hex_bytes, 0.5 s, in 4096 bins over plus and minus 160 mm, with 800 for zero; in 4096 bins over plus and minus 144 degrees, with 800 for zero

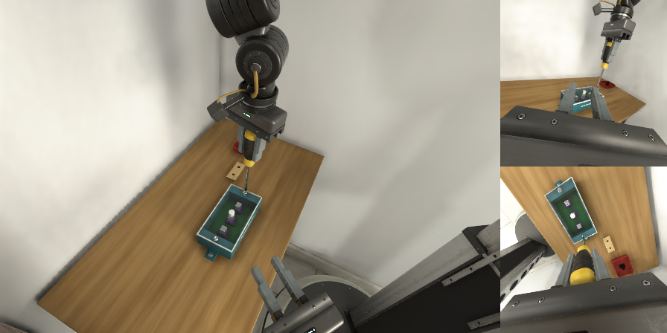R 37 386 403, 0 100 0, -77 0 64, 29. L 71 431 167, -48 0 88, 88 0 48, 28. Camera 1326, 7 73 68, 100 -10 0

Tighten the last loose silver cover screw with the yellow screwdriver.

7F97E48687FF8015BFFFB800800800800800800BF4
